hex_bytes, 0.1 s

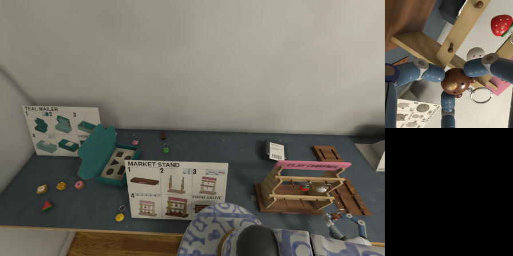R 540 701 171, 1 28 96, 0 -96 28, 30, tips 0 -14 131, 24 13 132, -24 13 131. Base. Head 2 48. Camera 1608, 0 74 67, 100 0 0

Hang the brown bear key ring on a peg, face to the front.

82E7C08037D0802803E40800800800800800800800800800800800800800800
